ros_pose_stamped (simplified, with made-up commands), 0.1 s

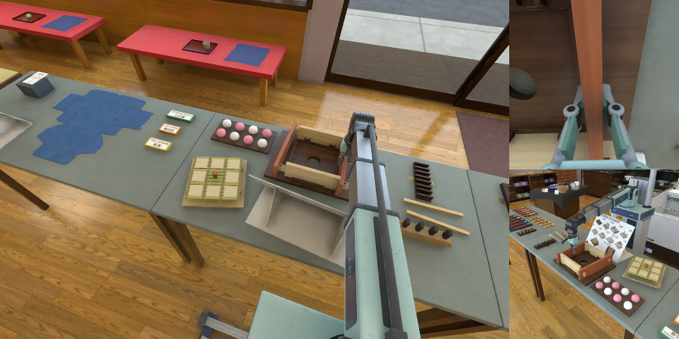R 785 55 59, 0 0 -100, -1 -100 0, 15. Base. Camera 25 195 886, 57 20 -79, 33 -94 0
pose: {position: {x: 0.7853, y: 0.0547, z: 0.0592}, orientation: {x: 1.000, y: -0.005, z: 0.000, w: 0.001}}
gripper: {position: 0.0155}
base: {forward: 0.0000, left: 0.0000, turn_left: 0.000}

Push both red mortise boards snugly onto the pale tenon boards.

pose: {position: {x: 0.7854, y: 0.0589, z: 0.0592}, orientation: {x: 1.000, y: -0.007, z: -0.001, w: 0.000}}
gripper: {position: 0.0000}
base: {forward: 0.0000, left: -0.0001, turn_left: 0.000}
